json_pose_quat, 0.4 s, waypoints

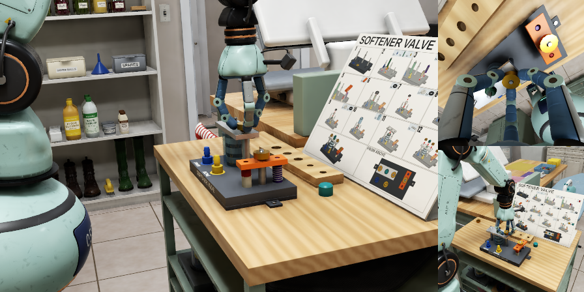R 389 41 122, 1 -1 -100, -89 -46 0, 26, tips 0 -21 146, 19 10 146, -18 11 146. Base. Camera 174 -890 340, 16 95 -26, 98 -19 -5
{"arm": {"position": [0.389, 0.041, 0.122], "rotation": [0.001, 0.856, -0.517, 0.004], "gripper": 0.026, "thumb": [0.000, -0.021, 0.146], "index": [0.019, 0.010, 0.146], "middle": [-0.018, 0.011, 0.146]}, "base": [0.000, 0.000, 0.000]}

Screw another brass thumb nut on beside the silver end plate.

{"arm": {"position": [0.389, 0.042, 0.123], "rotation": [0.000, 0.965, -0.261, 0.000], "gripper": 0.031, "thumb": [0.000, -0.024, 0.146], "index": [0.021, 0.011, 0.146], "middle": [-0.020, 0.012, 0.146]}}
